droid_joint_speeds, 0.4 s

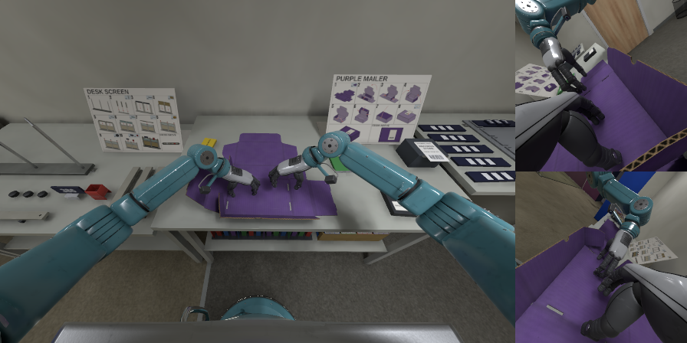R joints 58 32 -58 86 79 -65 -40, 507 -100 61, 0 0 -100, 19 98 0, 60, tips 15 9 125, 21 84 125, 5 85 125. L joints 51 21 -52 80 70 -67 -44, 502 53 17, 0 -1 -100, -16 99 -1, 61, tips 16 -9 125, 21 -85 126, 4 -84 125. Torso joints 289. Base. Head 0 50. Camera 149 0 560, 65 0 -76, 0 -100 0

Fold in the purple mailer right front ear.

[0.00, -0.01, 0.00, -0.03, 0.00, 0.00, -0.02, 0.37, 0.000, 0.000, 0.000, 0.000, 0.000, 0.000, 0.000, 0.000, 0.000, 0.00, 0.00, 0.00, 0.01, 0.00, 0.00, 0.00, 0.52, 0.006, -0.018, -0.002, 0.002, 0.024, -0.001, 0.003, 0.022, -0.003, 0.000, 0.000, 0.000, 0.000, 0.00, 0.00]
